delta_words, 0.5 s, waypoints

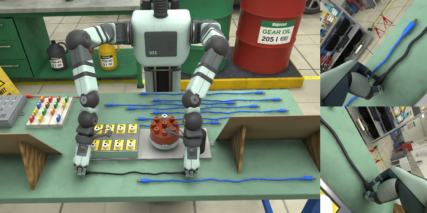R -303 843 672, -21 98 0, -2 0 -100, 8, tips 12 25 105, 13 53 106, 5 37 62, -8 34 56. L 81 841 662, 0 99 15, 2 -15 99, 8, tips 13 -24 104, 13 -53 106, 5 -37 63, -9 -34 56. Base. Camera 856, -1 63 78, 100 2 0

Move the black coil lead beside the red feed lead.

R down 1 tipright 1 close 8t502521493i504480493m500500498r500500498 L right 0 tipnear 1 close 8t501490498i502513497m500500499r500500498 B501500500
